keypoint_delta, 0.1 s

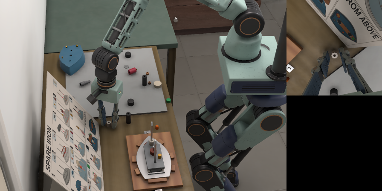R -119 1183 1189, 0 100 0, -94 0 33, 30. Base. Camera 1988, 0 66 75, 100 -1 0

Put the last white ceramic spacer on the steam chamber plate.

R499500500478500508522500493 B500500500
